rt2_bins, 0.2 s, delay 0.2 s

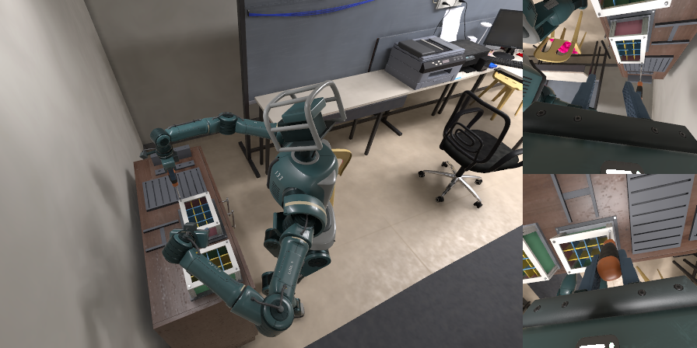R 589 -65 1088, 2 0 -100, 47 -88 0, 29. L 389 258 1160, 1 -71 -71, 100 1 0, 46. Base. Camera 141 758 1975, 4 -69 -72, -100 -6 -1

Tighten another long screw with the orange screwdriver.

0 128 128 128 128 128 217 254 128 128 128 128 128 128 149 128 128 128
